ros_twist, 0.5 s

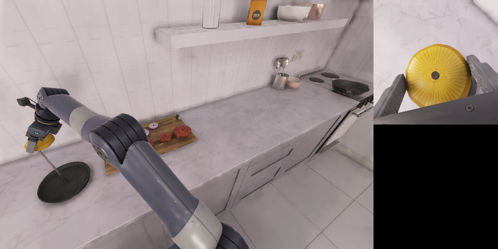R 656 427 275, 22 60 -77, 94 -35 0, 88. Base. Camera 18 116 701, 69 -36 -63, -46 -89 0

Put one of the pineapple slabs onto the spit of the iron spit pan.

twist: {linear: {x: -0.016, y: 0.029, z: -0.012}, angular: {x: 0.00, y: 0.00, z: 0.00}}
gripper: {position: 0.087}
cmd_vel: {linear: {x: 0.000, y: 0.000}, angular: {z: 0.000}}
